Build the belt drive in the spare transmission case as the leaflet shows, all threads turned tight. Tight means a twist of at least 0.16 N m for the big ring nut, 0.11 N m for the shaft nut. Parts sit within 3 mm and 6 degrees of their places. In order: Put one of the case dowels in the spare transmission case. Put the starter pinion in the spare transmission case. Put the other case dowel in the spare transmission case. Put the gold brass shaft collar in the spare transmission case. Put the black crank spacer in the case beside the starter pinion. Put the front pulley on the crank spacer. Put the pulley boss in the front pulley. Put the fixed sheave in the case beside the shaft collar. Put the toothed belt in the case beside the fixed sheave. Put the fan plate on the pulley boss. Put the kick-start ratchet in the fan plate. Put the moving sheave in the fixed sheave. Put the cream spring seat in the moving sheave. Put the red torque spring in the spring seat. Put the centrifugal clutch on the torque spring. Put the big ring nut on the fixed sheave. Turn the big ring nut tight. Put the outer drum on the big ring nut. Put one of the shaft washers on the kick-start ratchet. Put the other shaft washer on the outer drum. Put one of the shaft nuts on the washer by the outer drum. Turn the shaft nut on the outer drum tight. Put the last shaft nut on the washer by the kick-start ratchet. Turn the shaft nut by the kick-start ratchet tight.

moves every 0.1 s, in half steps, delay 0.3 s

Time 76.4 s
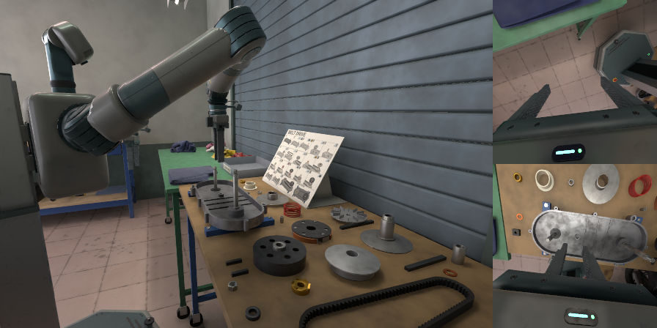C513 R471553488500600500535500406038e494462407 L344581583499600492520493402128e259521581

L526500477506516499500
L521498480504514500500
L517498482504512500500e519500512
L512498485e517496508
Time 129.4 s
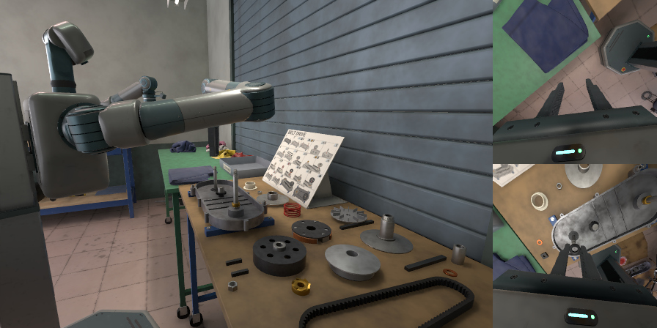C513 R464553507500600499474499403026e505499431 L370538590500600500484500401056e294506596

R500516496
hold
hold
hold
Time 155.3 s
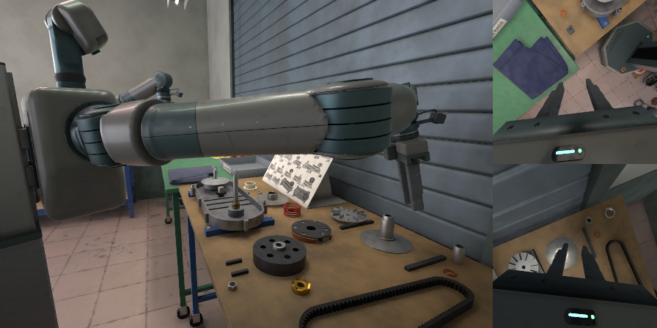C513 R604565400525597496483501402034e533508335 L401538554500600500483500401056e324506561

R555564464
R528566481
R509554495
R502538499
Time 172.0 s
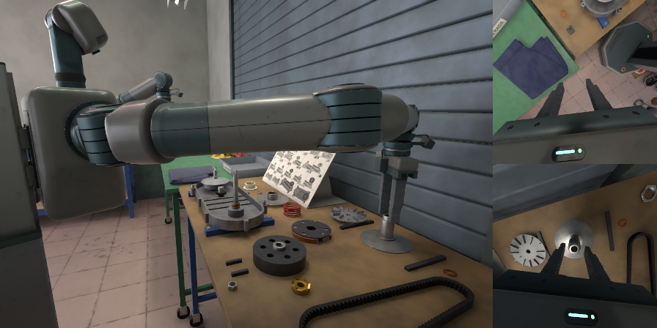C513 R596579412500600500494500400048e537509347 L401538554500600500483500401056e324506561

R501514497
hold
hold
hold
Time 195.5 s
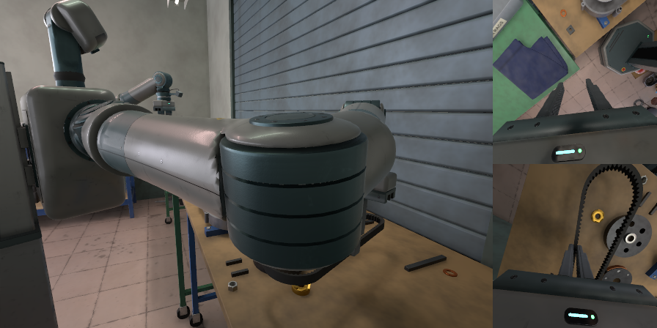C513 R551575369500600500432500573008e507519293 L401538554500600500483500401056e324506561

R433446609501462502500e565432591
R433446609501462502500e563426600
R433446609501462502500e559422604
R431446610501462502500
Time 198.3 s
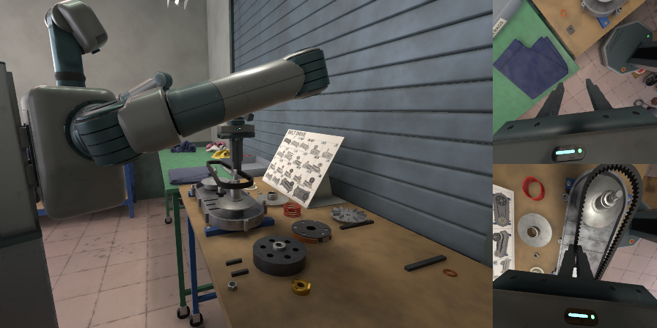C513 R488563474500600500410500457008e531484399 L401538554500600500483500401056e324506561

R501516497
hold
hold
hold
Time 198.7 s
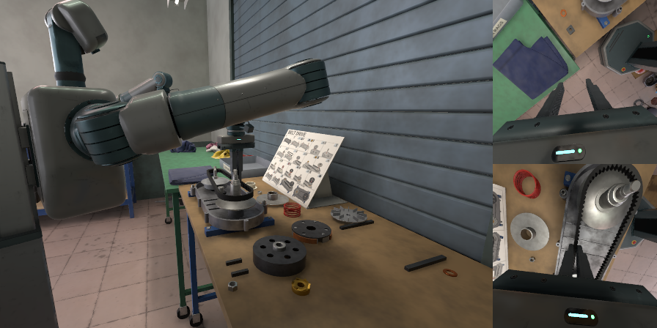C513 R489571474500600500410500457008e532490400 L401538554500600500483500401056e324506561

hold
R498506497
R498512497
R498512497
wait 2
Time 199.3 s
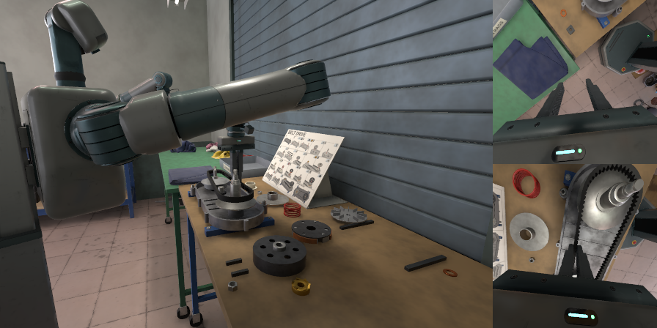C513 R489572474500600500410500457008e533491400 L401538554500600500483500401056e324506561

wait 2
R501502497
R501506497
R501510497
R500512496
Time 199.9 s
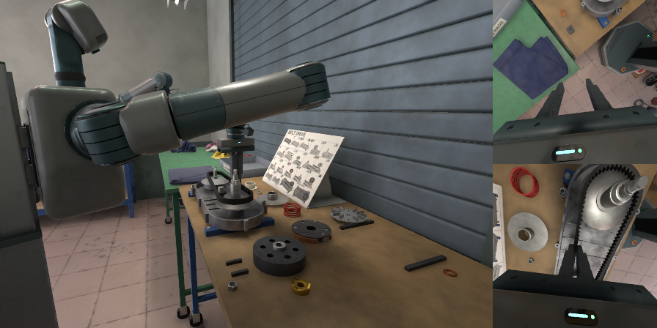C513 R488573474500600500410500457008e533492401 L401538554500600500483500401056e324506561

R500514496
R500514496
hold
hold
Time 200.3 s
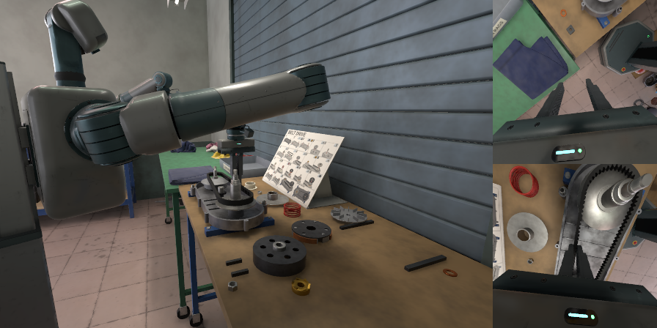C513 R489575474500600500410500457008e533492401 L401538554500600500483500401056e324506561

R499504498502500499510
hold
hold
hold
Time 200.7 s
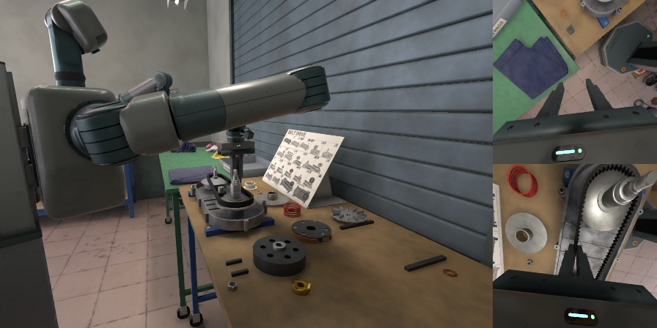C513 R489576474500600500410500457008e533493401 L401538554500600500483500401056e324506561

R500496496
R501472497
R502442496e490466506
R507408496e485448502
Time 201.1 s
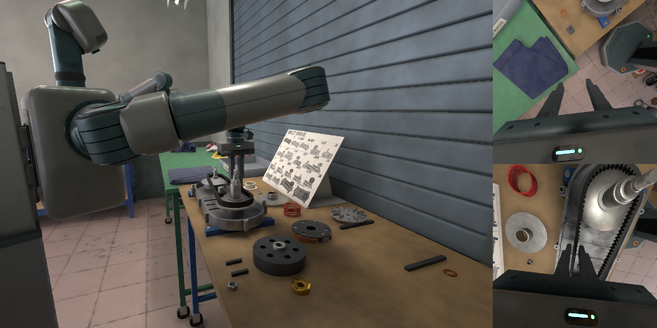C513 R488577474500600500410500457018e533493401 L401538554500600500483500401056e324506561

R518390491500500500514e487442489
R552404482500496500500
R589434474500492500514
R619472465498490501500
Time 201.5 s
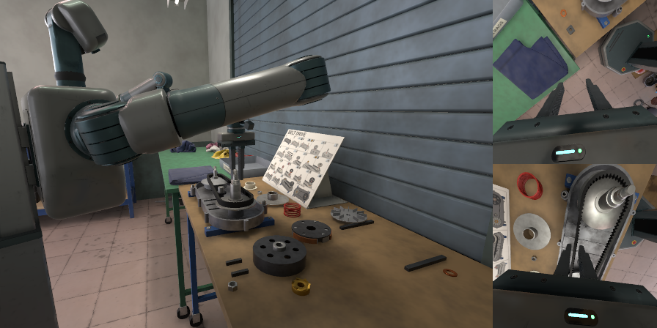C513 R489566474500600500410500457019e532488400 L401538554500600500483500401056e324506561

R631496462498490501514
R634510463500492500500
R634514463501492497513e513528457
R635516460501492497500e510524463
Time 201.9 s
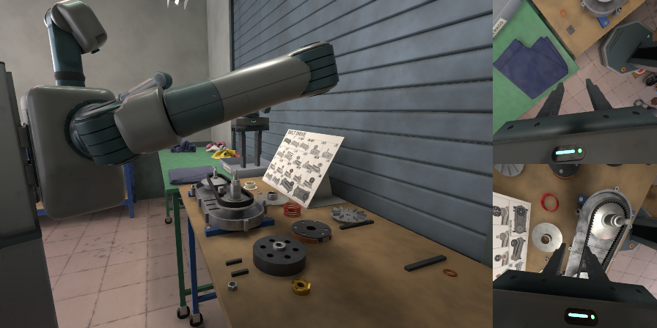C513 R501555471500600500411500454045e533484389 L401538554500600500483500401056e324506561

R635516460499490498513
R635516460499490498500
R636516462499490498514
R636516462501490497500
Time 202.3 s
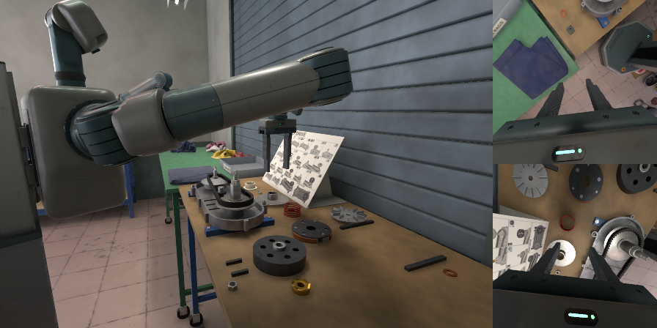C513 R527557464500600500414500449084e536489378 L401538554500600500483500401056e324506561

R636516462502490499513
R636516462502490499500
R634518463501490497515e502514527
R631530465501490497500
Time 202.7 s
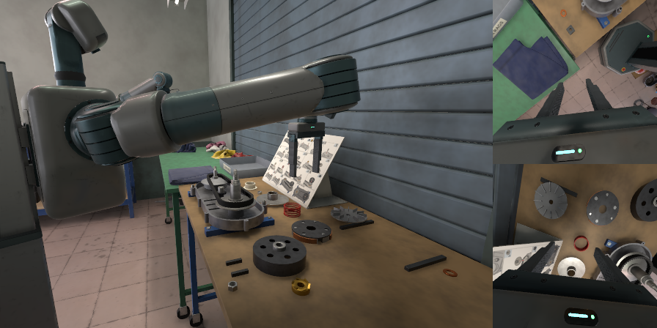C513 R551560458499600500417499444111e538494372 L401538554500600500483500401056e324506561

R620546466501492497500
R592576474501494497500
R561602481
R531606490
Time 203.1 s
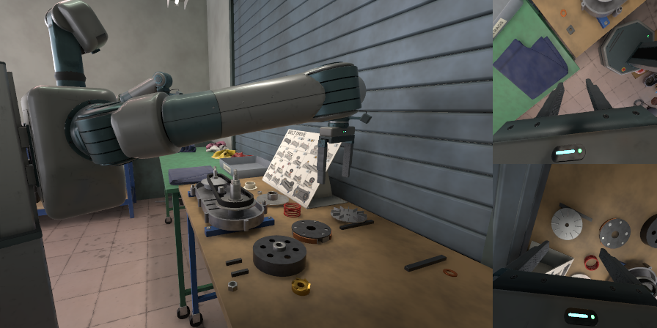C513 R571562453499600500420499439127e538497371 L401538554500600500483500401056e324506561

R513592494
R503566498
R499544498
R499526498
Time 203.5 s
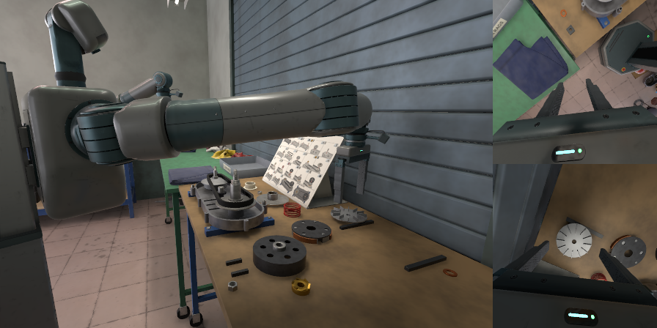C513 R584577449500600500422500437127e539505374 L401538554500600500483500401056e324506561

R499516498500500500500
hold
hold
hold
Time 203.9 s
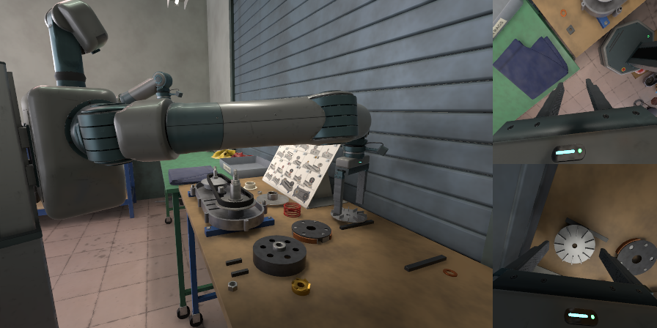C513 R585586449500600500422500437127e540509374 L401538554500600500483500401056e324506561

hold
R499518498
R499534498
R499540498
R499532498
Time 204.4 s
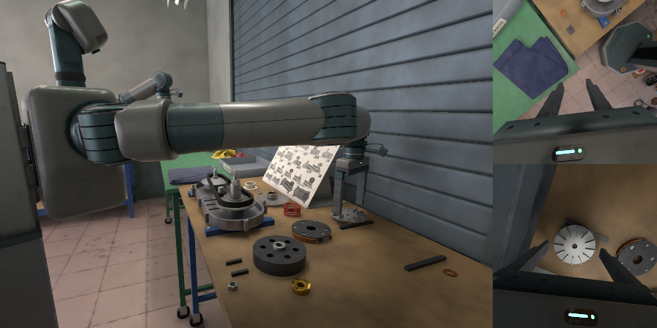C513 R585587449500600500422500437127e540510375 L401538554500600500483500401056e324506561

R499522498
R498514497
hold
hold
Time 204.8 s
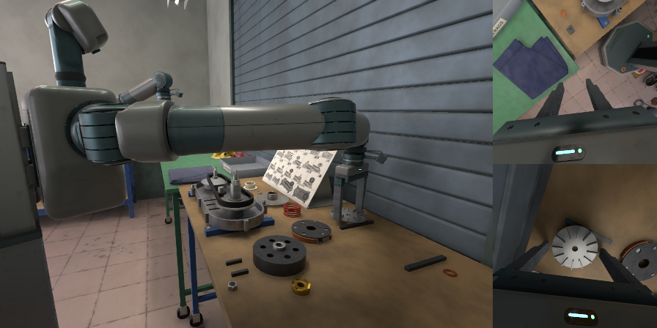C513 R585593450500600500422500437127e540512376 L401538554500600500483500401056e324506561

R499502498500500500460
R499502498500500500460
R499502498500500500460
R499502498500500500490
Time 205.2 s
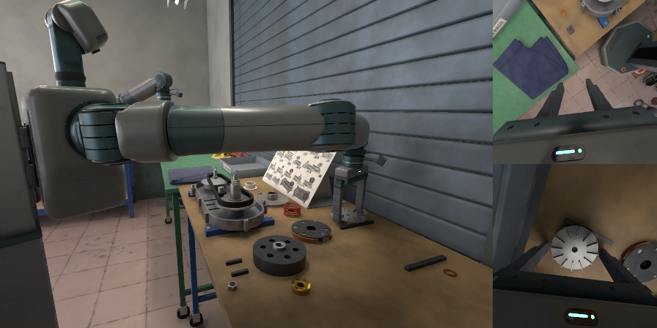C513 R585594449500600500422500437127e540513376 L401538554500600500483500401056e324506561

R499502498500500500490
R499502498500500500490
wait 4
R500474496
R498446497
R486410497
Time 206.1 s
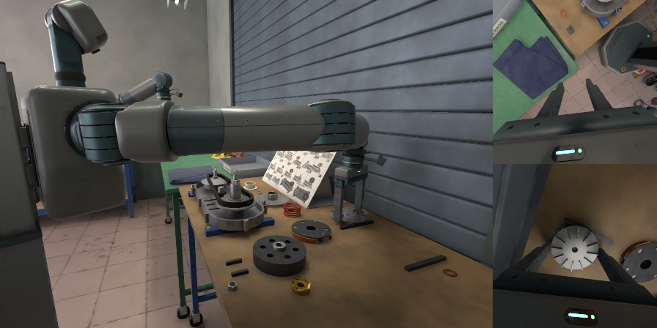C513 R585594450500600500422500437115e540513376 L401538554500600500483500401056e324506561

R467392496e496446500
R437400496e495446489
R407422498e495456480
R385450500e497470483
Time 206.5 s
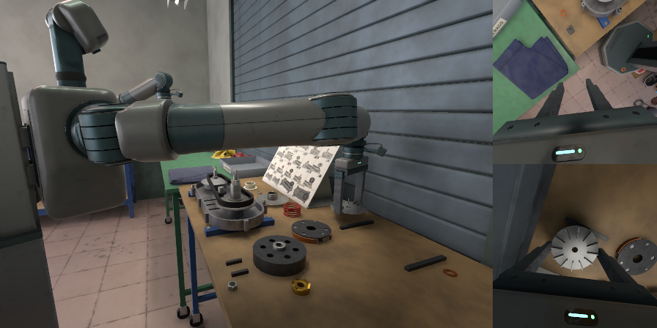C513 R583585450500600500422500437115e540510375 L401538554500600500483500401056e324506561

R375464506e496476490
R372470517e496476505
R372472529
R376470543
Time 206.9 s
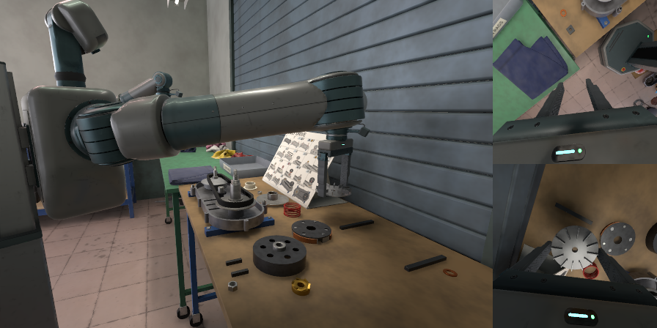C513 R568572450501600500422501437115e539501368 L401538554500600500484500401056e324506561

R378470553
R383470562
R385472565
R386472567e486470595
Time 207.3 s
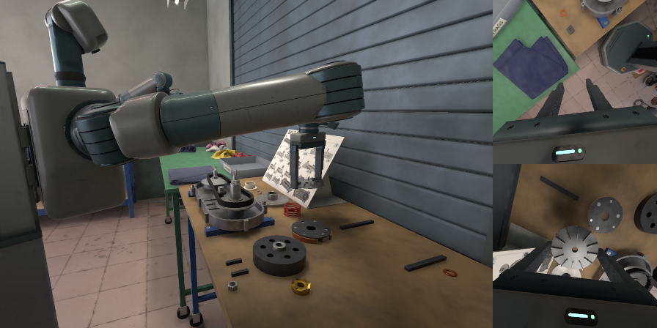C513 R549567455501600500422500437115e538497368 L401538554500600500483500401056e324506561

R386472567
R388470566
R388470566
R388470566
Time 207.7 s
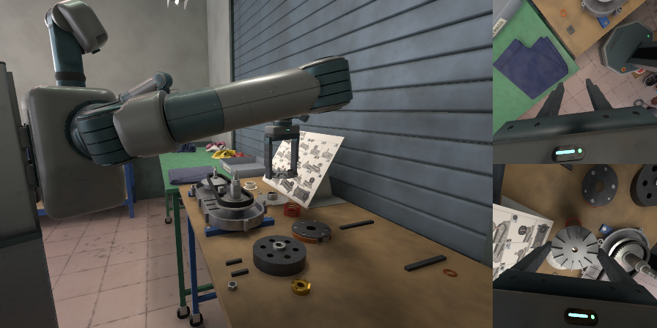C513 R529562466500600499422500437115e537493379 L401538554500600500484500401056e324506561

R386472567
R388470566e456472611
R388470566e450472610
R388468566e445472609
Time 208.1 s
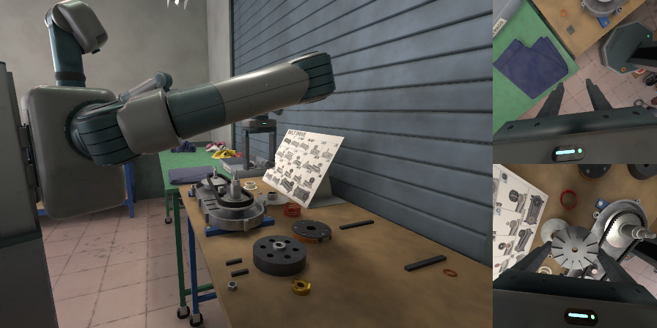C513 R508557480500600499422500437115e533487394 L401538554500600500483500401056e324506561

R388470566e440478609
R388472566e434480611
R390476565e429484607
R397494561e431494601
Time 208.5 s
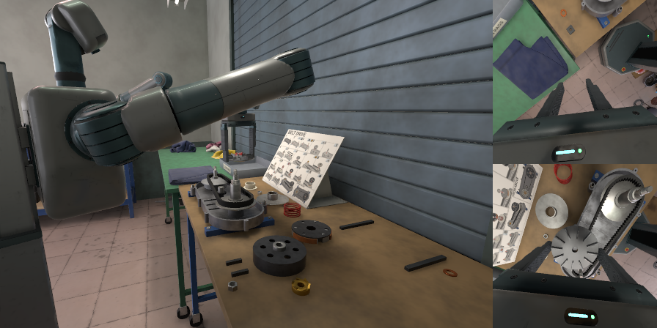C513 R488551492500600499422500437115e526482411 L401538554500600500484500401056e324506561

R409516554
R439540535
R470554516
R492548502
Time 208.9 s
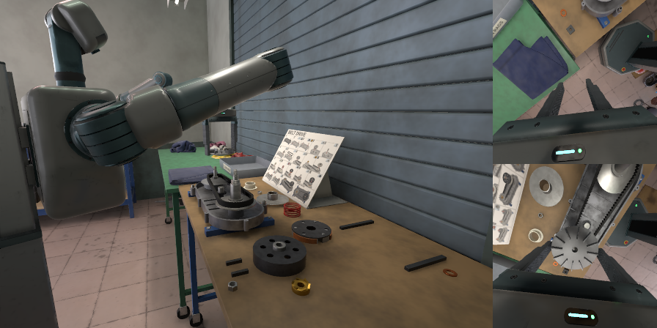C513 R470549503500600499422500437115e515477427 L400538554500600500483500401056e324506561

R498536497
R500522496
R498514497
hold
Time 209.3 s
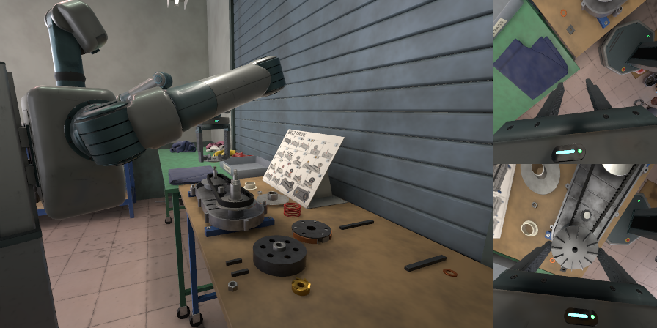C513 R464557507500600499422500437115e511481435 L401538554500600500484500401056e325506561

hold
hold
hold
hold
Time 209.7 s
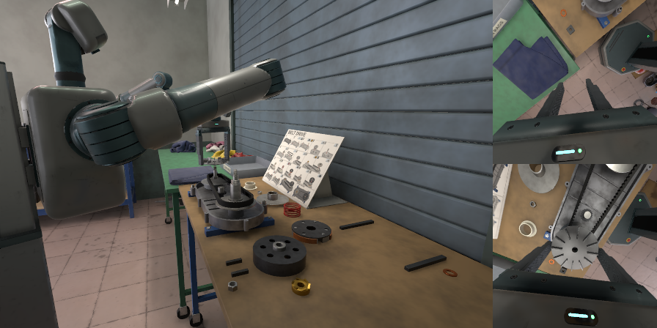C513 R464559507500600500422500437115e512483435 L401538554500600500483500401056e324506561

hold
R501498495
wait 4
R498502497
R498506497
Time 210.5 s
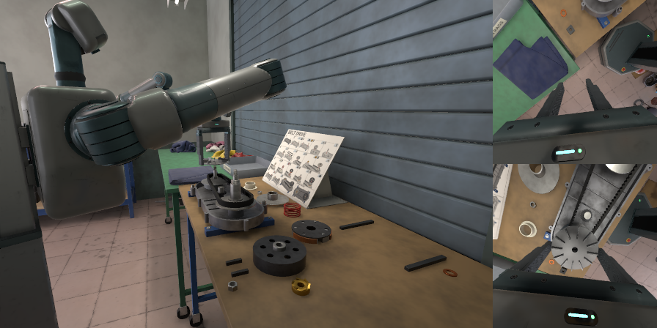C513 R464559507500600500422500437115e512483435 L401538554500600500483500401056e324506561

R498510497
R500512496
R501514497
R501514497
hold
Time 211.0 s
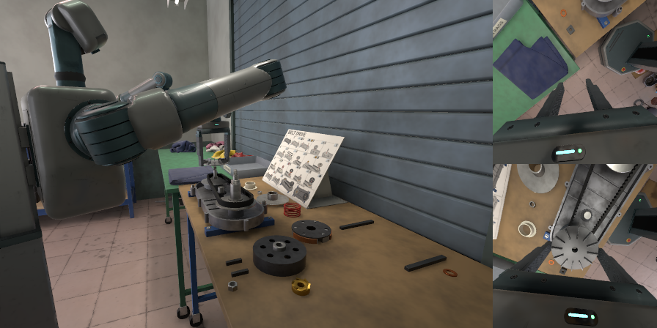C513 R464560507500600500422500437115e512483435 L401538554500600500483500401056e324506561

hold
hold
R500510496
R500524496
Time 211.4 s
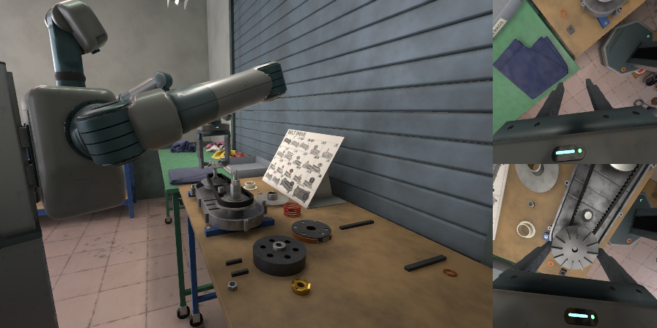C513 R464562507500600499422500437115e512485435 L401538554500600500483500401056e324506561

R500536496
R501542497
R500540496
R500532496
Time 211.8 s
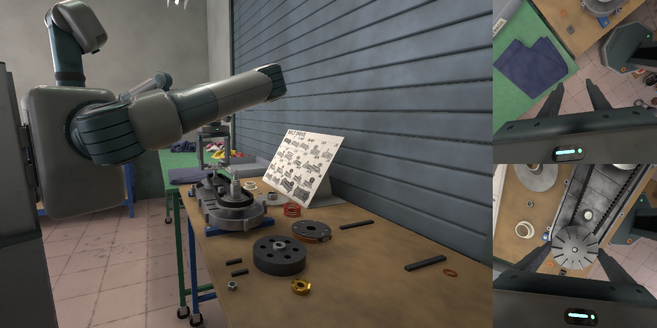C513 R464564507500600499422500437115e513486436 L401538554500600500483500401056e324506561

R498518497
hold
hold
hold
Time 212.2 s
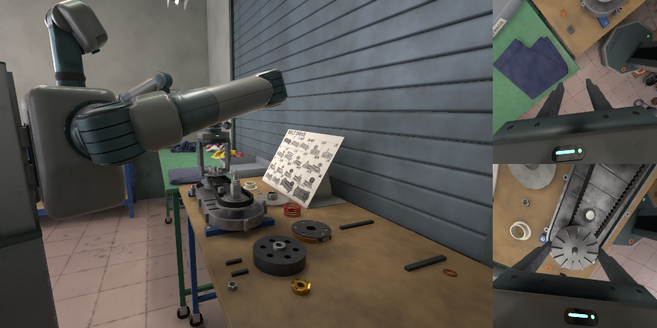C513 R464571507500600500422500437115e513490436 L401538554500600500483500401056e324506561

R500502496501500502510
R500502496501500502508
hold
hold
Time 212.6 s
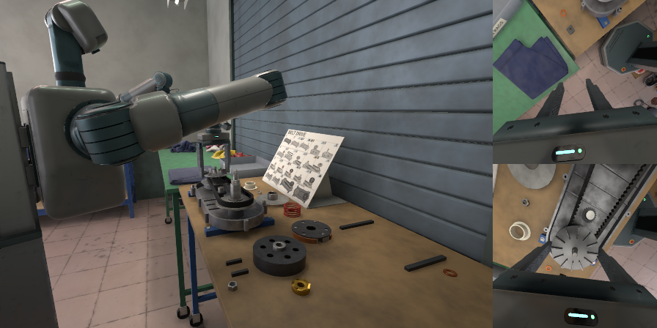C513 R464572507500600500422500437115e513490437 L401538554500600500483500401056e324506561

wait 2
R501474497
R501442497
R501404497
R503386489499500498496e481438493
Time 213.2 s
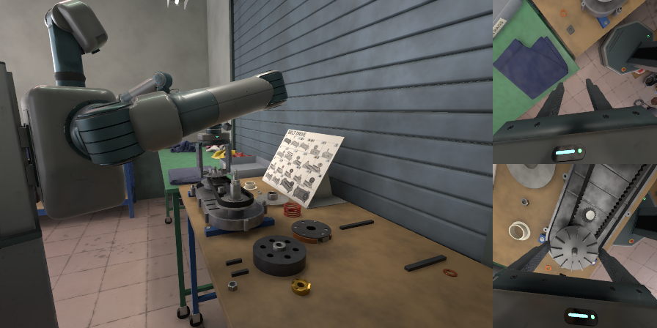C513 R464572507500600500422500437123e514490436 L401538554500600500484500401056e324506561

R513390464
R527410432500500500493
R541450402
R550486383500500500495
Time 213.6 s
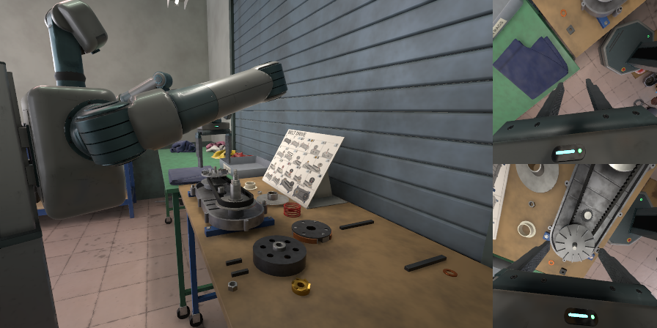C513 R464561507500600500422500437123e512483434 L401538554500600500483500401056e324506561

R555510375
R553520372500500500495e554514401
R553522372e551518396
R553524369498500501494e546520392
